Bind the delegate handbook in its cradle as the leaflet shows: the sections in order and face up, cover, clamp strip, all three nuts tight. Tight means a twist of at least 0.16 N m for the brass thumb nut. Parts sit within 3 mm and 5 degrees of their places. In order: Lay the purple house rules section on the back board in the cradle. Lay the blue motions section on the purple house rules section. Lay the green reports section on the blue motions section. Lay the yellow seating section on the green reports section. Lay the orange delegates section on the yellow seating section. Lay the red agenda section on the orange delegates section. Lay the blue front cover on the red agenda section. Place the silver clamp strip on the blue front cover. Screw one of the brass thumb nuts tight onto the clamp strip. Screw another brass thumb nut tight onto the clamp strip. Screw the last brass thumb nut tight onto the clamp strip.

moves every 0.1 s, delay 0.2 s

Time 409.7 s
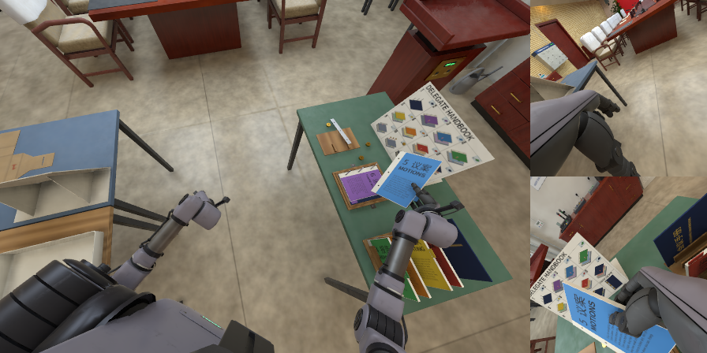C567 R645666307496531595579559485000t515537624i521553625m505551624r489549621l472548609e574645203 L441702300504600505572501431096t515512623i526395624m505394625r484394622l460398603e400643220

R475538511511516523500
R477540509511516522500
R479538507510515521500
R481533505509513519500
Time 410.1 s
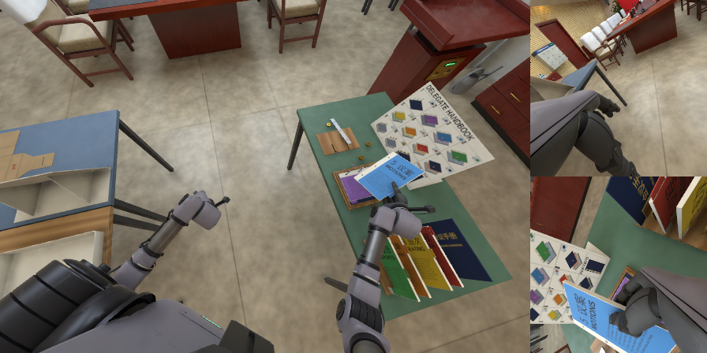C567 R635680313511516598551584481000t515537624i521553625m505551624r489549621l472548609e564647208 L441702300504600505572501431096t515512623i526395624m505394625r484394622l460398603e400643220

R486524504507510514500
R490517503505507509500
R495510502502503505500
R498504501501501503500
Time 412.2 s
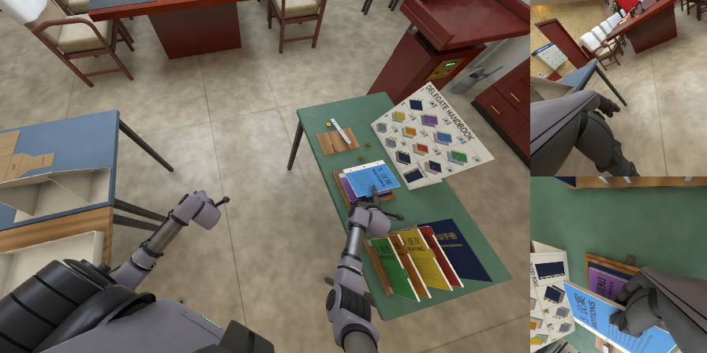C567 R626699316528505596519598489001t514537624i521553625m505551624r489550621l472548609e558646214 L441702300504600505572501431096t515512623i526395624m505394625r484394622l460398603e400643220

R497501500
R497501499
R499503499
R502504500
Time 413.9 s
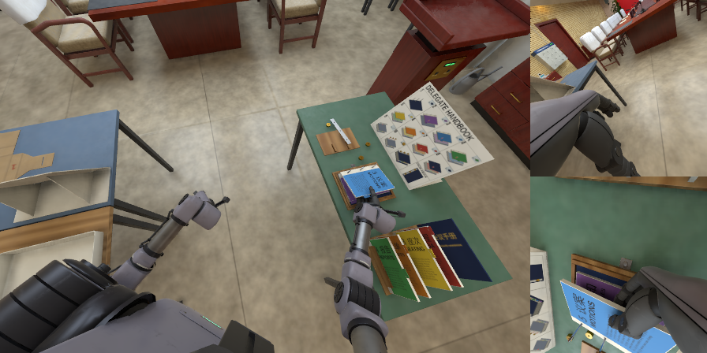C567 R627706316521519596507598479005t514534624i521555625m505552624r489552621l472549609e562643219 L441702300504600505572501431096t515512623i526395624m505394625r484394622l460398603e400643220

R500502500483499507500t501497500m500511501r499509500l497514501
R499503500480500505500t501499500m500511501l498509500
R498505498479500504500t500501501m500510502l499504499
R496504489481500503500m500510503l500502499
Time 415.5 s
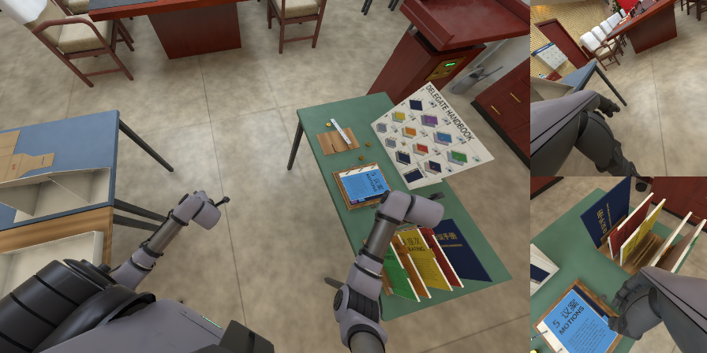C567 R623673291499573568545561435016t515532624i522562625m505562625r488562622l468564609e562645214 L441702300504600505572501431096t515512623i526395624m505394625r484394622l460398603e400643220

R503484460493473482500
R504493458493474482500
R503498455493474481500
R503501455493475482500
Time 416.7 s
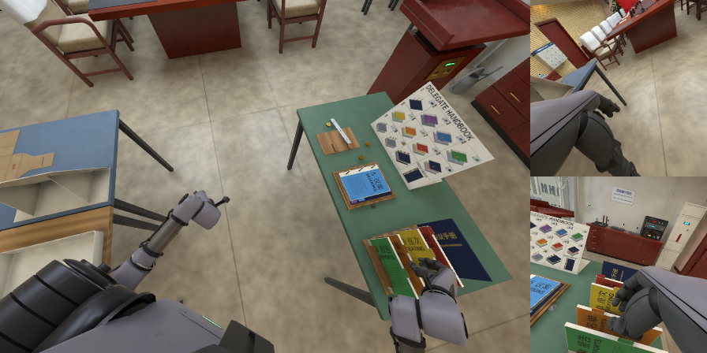C567 R627665239504592539598489516017t515531624i522563625m505563625r488563622l468564609e577633140 L441702300504600505572500431096t515512623i526395624m505394625r484394622l460398603e400643220

R501523489
R500514495
hold
hold
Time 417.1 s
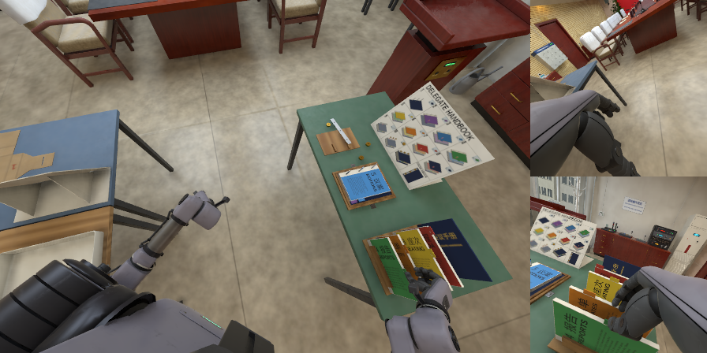C567 R627674232505592538596485524017t515531624i522563625m505563625r488563622l468564609e580623129 L440702300504600505572501431096t515512623i526395624m505394625r484394622l460398603e400643220

R501500500499500500500
hold
R500500500
R500501500
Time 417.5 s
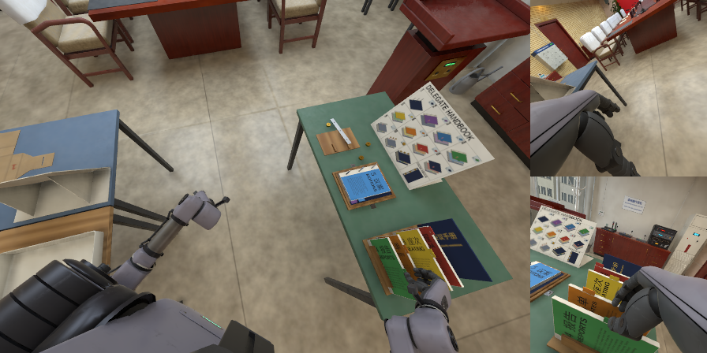C567 R628675232505593537596485525017t515531624i522563625m505563625r488563622l468564609e579623130 L441702300504600505572501431096t515512623i526395624m505394625r484394622l460398603e400643220

R500506501
R500512502
R499518503
R499521503
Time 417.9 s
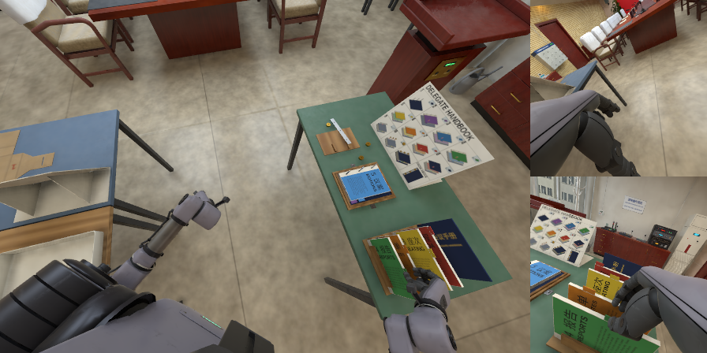C567 R628676232505593537596485525017t515531624i522563625m505563625r488563622l468564609e578625130 L441702300504600505572501431096t515512623i526395624m505394625r484394622l460398603e400643220

R499520503501500500500
R500517503
R501510501m500503501
Rt500502500m500502501r500499500l500499500
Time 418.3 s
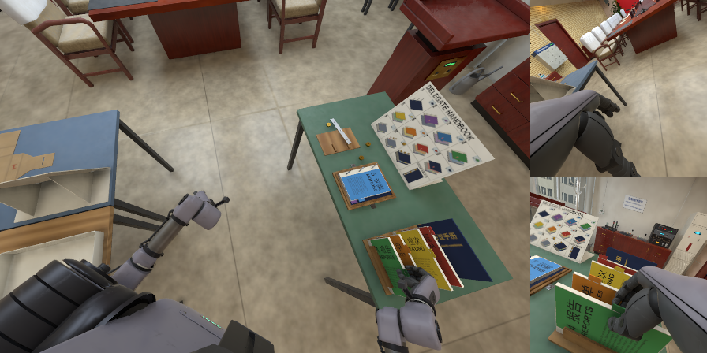C567 R627684234505592538596485524015t515531624i522563625m505560624r488562621l468564609e570632134 L440702300504600505572501431096t515512623i526395624m505394625r484394622l460398603e400643220

Rt500505500i500497500m500498501r500496500l501496500
Rr500496500
Rt501500500i500496500m500498501r500496500l501496500
Rt500499500i500496500m500497501r500496500l501496500
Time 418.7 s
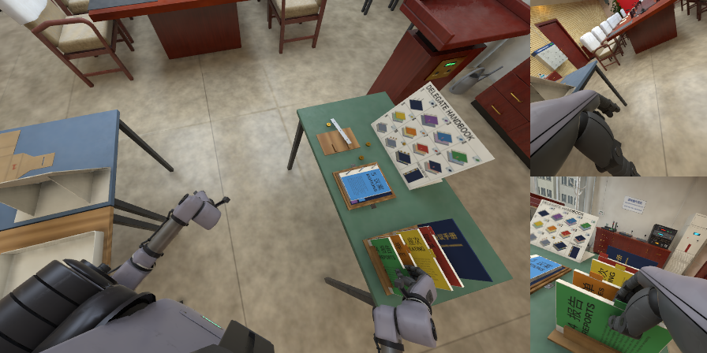C567 R627685234506592538596484524010t515534624i522561625m505556624r488560621l469562609e567634135 L440702300504600505572501431096t515512623i526395624m505394625r484394622l460398603e400643220

Ri500496500m500497501r500496500l501496500
Ri500496501m500496501r500496500l501496500
Ri500496500r500495500l501496500
Ri499495500m500499500l501496500
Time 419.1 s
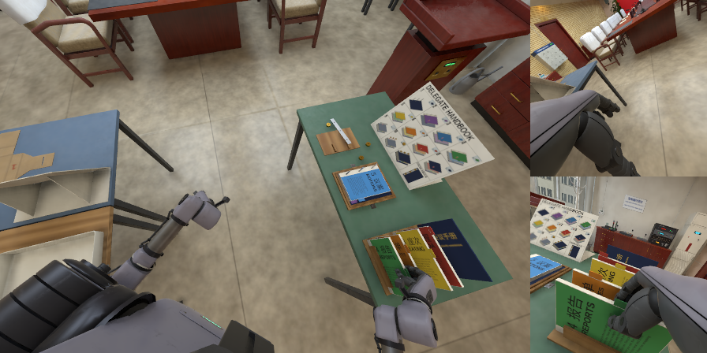C567 R627686234505592538596485524007t515533625i521557625m505553625r489555621l470557609e568634135 L441702300504600505572501431096t515512623i526395624m505394625r484394622l460398603e400643220

Rt501511497i500496498m500497498r500495500l501494500
Rt503527490i499489495m500493496
Rt505540479i499482490m500489493r500494497
Rt506542476i498480489m500488493r501492496l500496499
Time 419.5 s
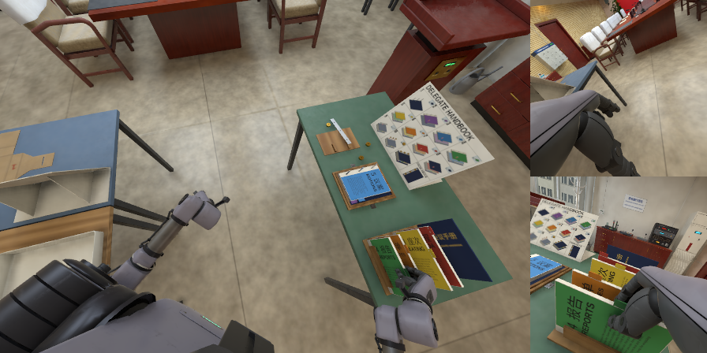C567 R627686234505592538596485525003t515534624i521552625m505551626r489551622l471552609e568634135 L441702300504600505572501431096t515512623i526395624m505394625r484394622l460398603e400643220

Ri498479489m500487493
hold
R500498500l500496499
R500490502500500502500l500495498
R500480504499500504500
R500467510500501505500
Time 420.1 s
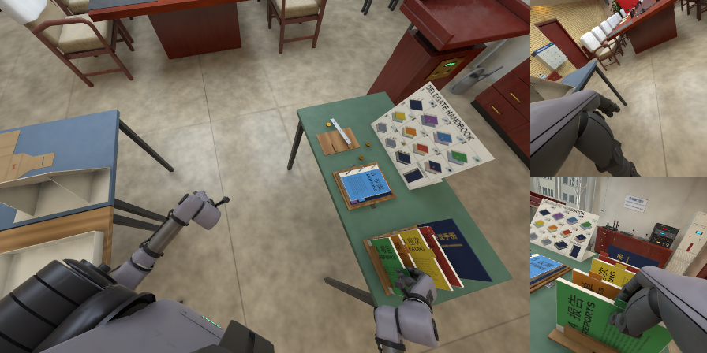C567 R627686234505592538596485525001t515536624i521552625m505551625r489551622l471551610e568634135 L440702300504600505572501431096t515512623i526395624m505394625r484394622l460398603e400643220

R497460518502501506500i498480489l500497499
R492461532506501506500
R489465544510500505500
R486469551513500504500
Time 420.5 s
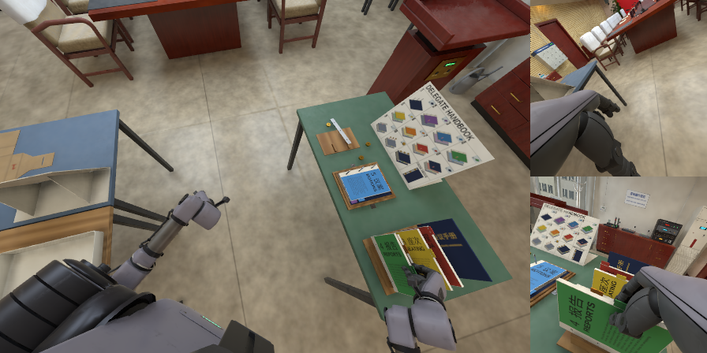C567 R626674238498592538596491525000t515536624i521552625m505551625r489550622l471550609e577629135 L441702300504600505572501431096t515512623i526395624m505394625r484394622l460398603e400643220

R486470553514500504500
R487470555515501505500
R489475553514503506500
R493486548514507511500
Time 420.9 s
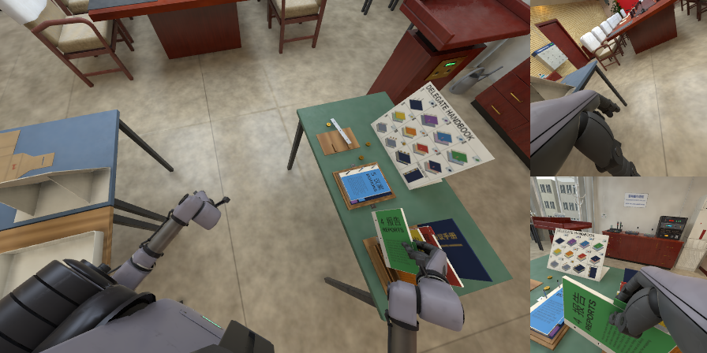C567 R621660258493584553597494524000t515536624i521553625m505550625r489549621l472548608e570642153 L441702300504600505572501431096t515512623i526395624m505394625r484394622l460398603e400643220

R498498542513511517500
R502508536513515521500
R505513533512516523500
R505517532512517525500
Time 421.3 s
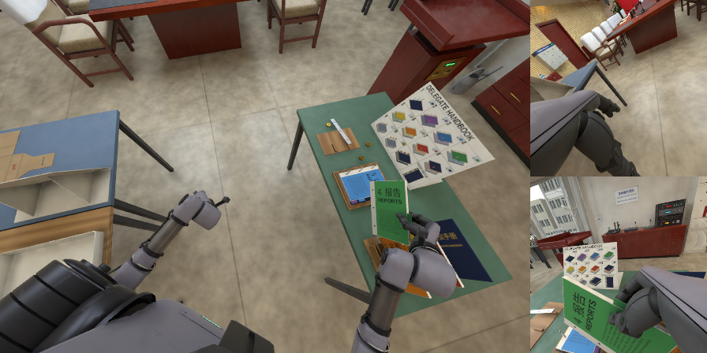C567 R618654279486570570599505514000t515536624i521553625m505550625r489548621l472548608e561651177 L440702300504600505572501431096t515512623i526395624m505394625r484394622l460398603e400643220

R505517531512517525500
R505520529512517524500
R505523527512517524500
R506527524511517524500
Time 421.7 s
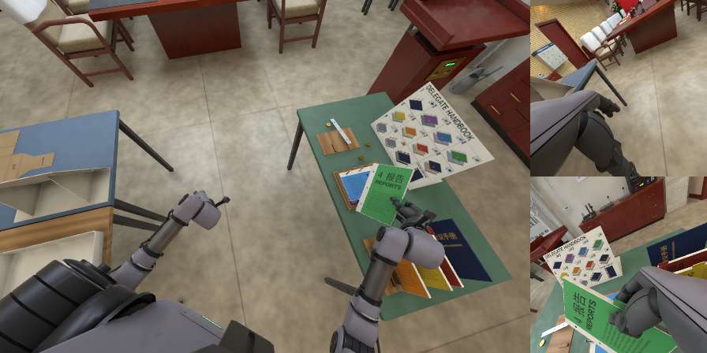C567 R619659293483552584592538495000t515536624i521553625m505551625r489548621l472548608e558652191 L441702300504600505572501431096t515512623i526395624m505394625r484394622l460398603e400643220

R506529522511516524500
R507533520512517524500
R507537518512517524500
R507540515511516524500
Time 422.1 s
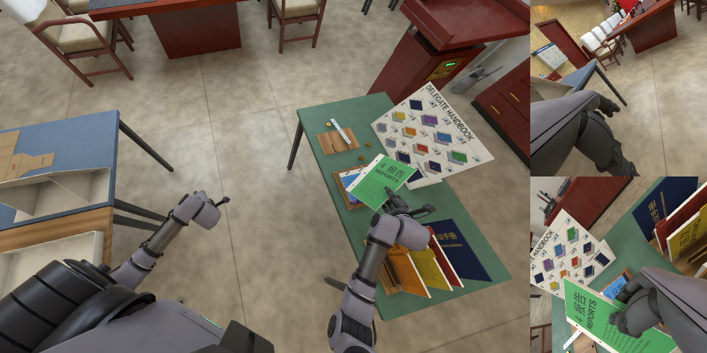C567 R622669305490532594571569484000t515536624i521553625m505551625r489548621l472548608e558650199 L441702300504600505572501431096t515512623i526395624m505394625r484394622l460398603e400643220

R507539513510515523500
R506536511509514520500
R505529509508512516500
R504521507506508512500
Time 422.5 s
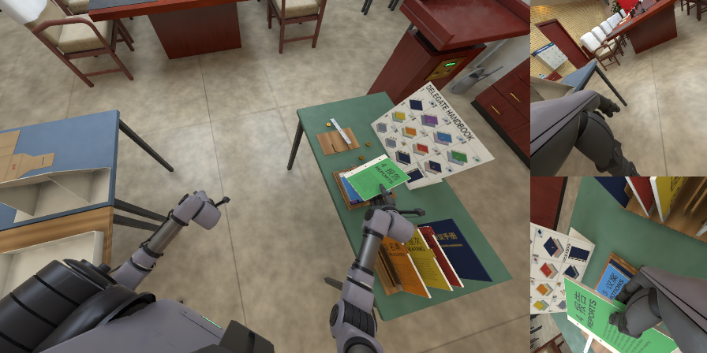C567 R625685312505515599539591485000t515536624i521553625m505551625r489548621l472548608e560648206 L441702300504600505572501431096t515512623i526395624m505394625r484394622l460398603e400643220

R503514504504505508500
R502507502502503504500
hold
hold
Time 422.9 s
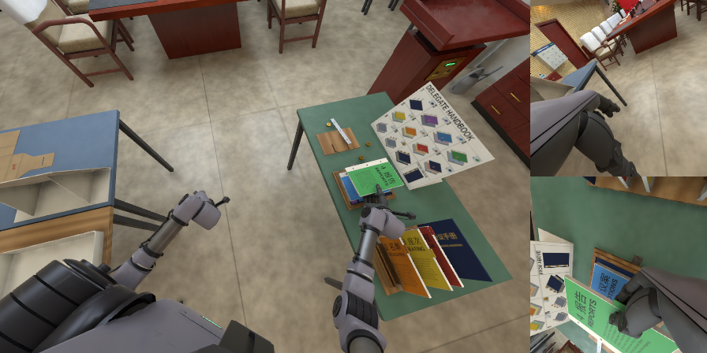C567 R627694315515507599520597490000t515536624i521553625m505551625r489548621l472548608e562646211 L441702300504600505572501431096t515512623i526395624m505394625r484394622l460398603e400643220

hold
R501501501499499500500
R501504502498499500500t505540478m500487493
R501505502498499499500
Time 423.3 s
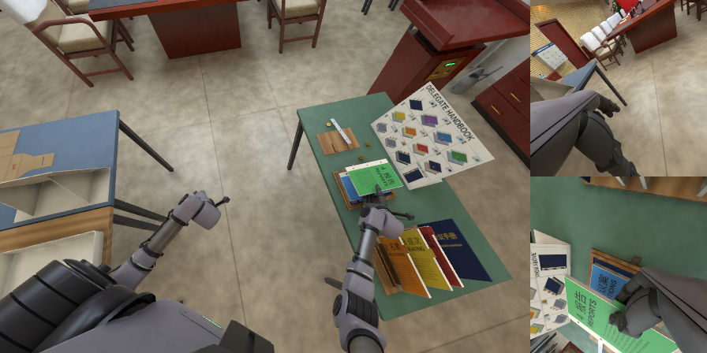C567 R627695315516507598519598490000t515536624i521553625m505551625r489548621l472548608e562646211 L441702300504600505572501431096t515512623i526395624m505394625r484394622l460398603e400643220

R500505502498499499500
R500505502
R500505502
R499503501
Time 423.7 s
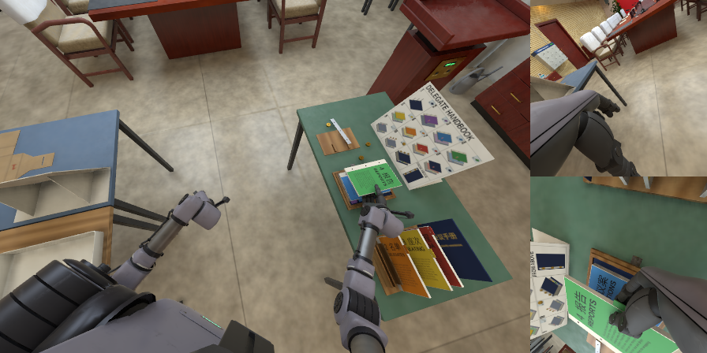C567 R627697316515510598519597487000t515536624i521553625m505550625r489548621l472548608e562645213 L441702300504600505572501431096t515512623i526395624m505394625r484394622l460398603e400643220

R498502499
R500501498
R502501498
R503501500
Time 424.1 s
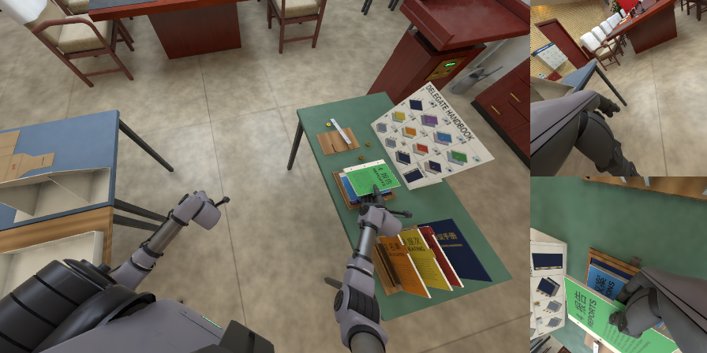C567 R627698316515511598520597487000t515536624i521553625m505550625r489548621l472548608e562645214 L441702300504600505572501431096t515512623i526395624m505394625r484394622l460398603e400643220

R503501502
R501501502
R499501502
R498501500
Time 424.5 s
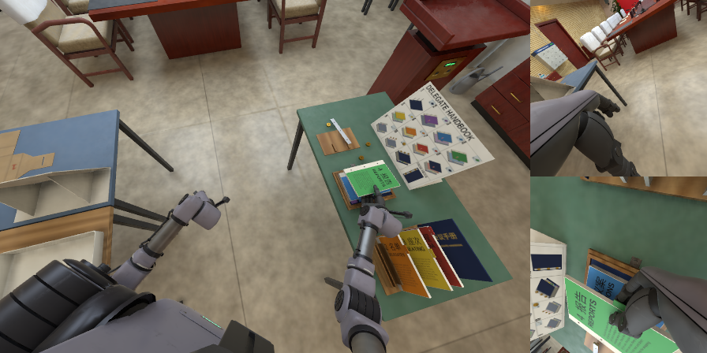C567 R628699316515511598519597487000t515536624i521553625m505550625r489548621l472548608e563645214 L440702300504600505572501431096t515512623i526395624m505394625r484394622l460398603e400643220

R498501499
R499503499
R501504500
R502503501
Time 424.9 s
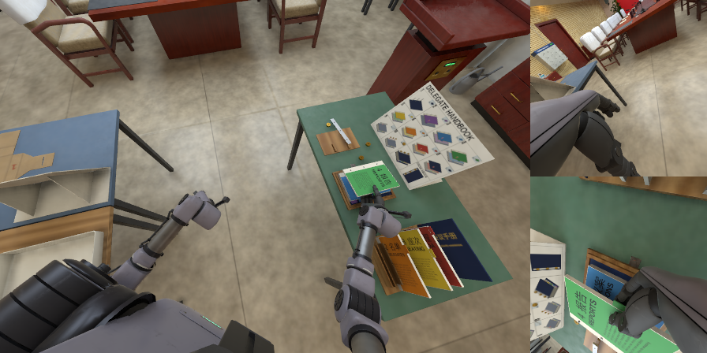C567 R627700316515511598519597487000t515536624i521553625m505550625r489548621l472548608e563645214 L441702300504600505572501431096t515512623i526395624m505394625r484394622l460398603e400643220

hold
hold
hold
R500506500498500498500
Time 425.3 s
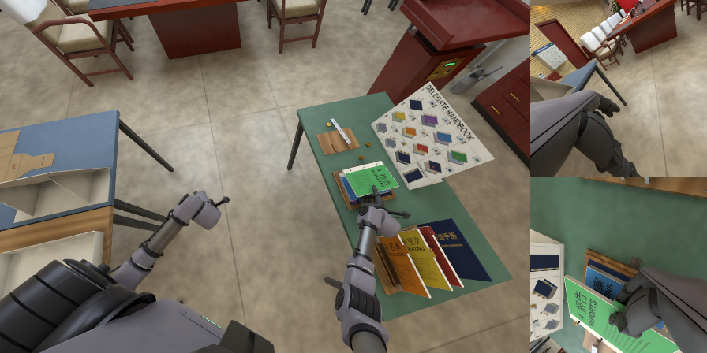C567 R627701316515511598520597487000t515536624i521553625m505550625r489548621l472548608e563644215 L441702300504600505572501431096t515512623i526395624m505394625r484394622l460398603e400643220

R499511501496500497500t503531486i499484492m500490494r500496498
R499509501495500501500t501511497i500494498m500497499r500499499
R500504501496500506500t500500499i500501500m500501500r500501500
R501501500496500511500t500500499l500501500
R501500500496500514500i500501500m500501500r500501500l500502500
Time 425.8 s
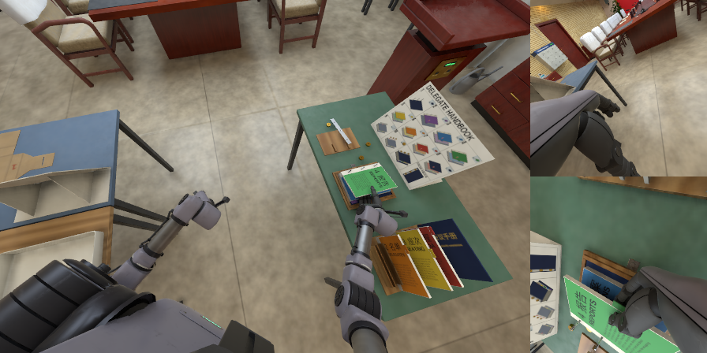C567 R627704316515515598521596482002t515535624i521552625m505550625r489548621l472548608e563643217 L440702300504600505572501431096t515512623i526395624m505394625r484394622l460398603e400643220

R500499500494500514500t500501500i500501500m500501500r500501500
R500500500492500512500t500499500i500503500m500503500r500502499l499503500
R500501501486500508500t500496500i501507500m500509499r499506500l499506500
R500503500480500505500r499511499l498511501
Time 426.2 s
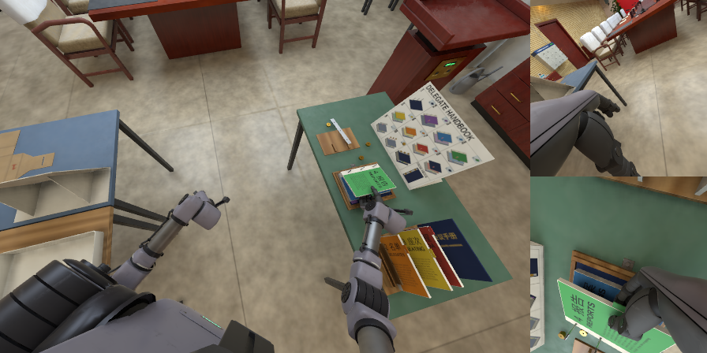C567 R627705316512524596504597476006t515533624i521554625m505553626r489551622l471550609e567641220 L441702300504600505572501431096t515512623i526395624m505394625r484394622l460398603e400643220

R499504499479500503500t500498500m500508500r499510500l498510500
R498504496480500503500t500501500m500507501r500505500l498507500
R495503486484500502500t500503500l499506499
R493501476487500501500m500508503
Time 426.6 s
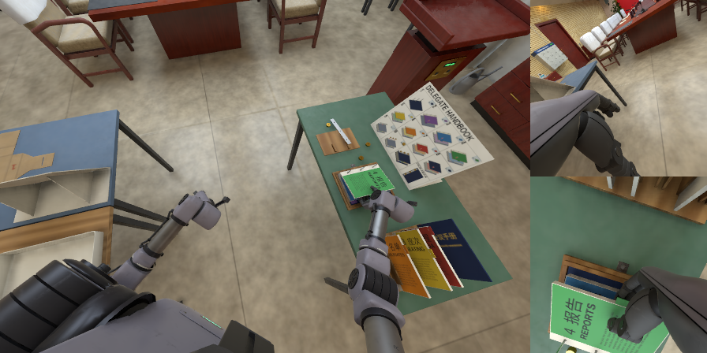C567 R627706316509546588496589454015t515529624i522561625m505558623r488561621l469562609e571634229 L441702300504600505572501431096t515512623i526395624m505394625r484394622l460398603e400643220

R492495470490498499500m500507502
R495485472492495497500m500506502l500499500
R503468479495490492500m500499500l501497501
R509456484496485488500m500496499l501496501
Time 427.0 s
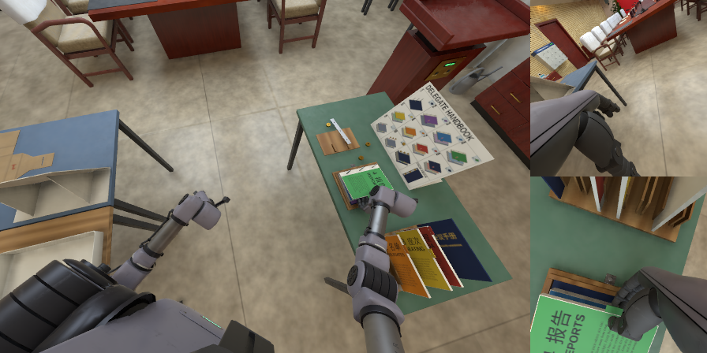C567 R625706308508563577495578437016t515532624i522562625m505564626r488562621l468567608e569635228 L441702300504600505572501431096t515512623i526395624m505394625r484394622l460398603e400643220

R512446485496481485500
R512442483496479483500m500498500
R514442480495477482500l500499500
R515447476495477481500t500499500i500502500m500501500r500501500l500501500
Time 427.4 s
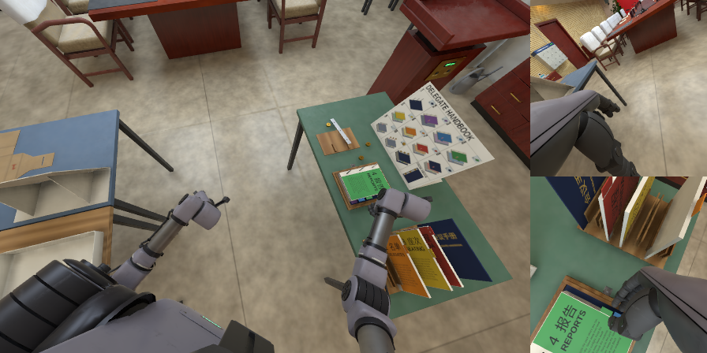C567 R627690300503568574519572433015t515532624i522561625m505563625r488562621l468564609e567641219 L441702300504600505572501431096t515512623i526395624m505394625r484394622l460398603e400643220

R517456473495476481500
R517466470495476481500
R518479467494476481500
R519488465495476481500
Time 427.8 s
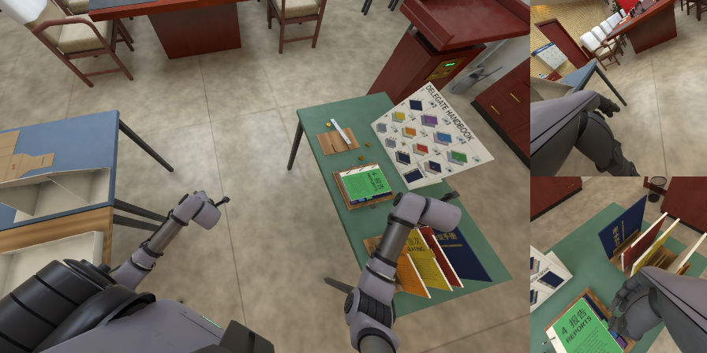C567 R633669290498573569557557441016t515531624i522563625m505563625r488563621l468564610e569644211 L441702300504600505572501431096t515512623i526395624m505394625r484394622l460398603e400643220

R520496462495476481500
R521500460495476480500
R520502460495477481500
R519501461495477482500
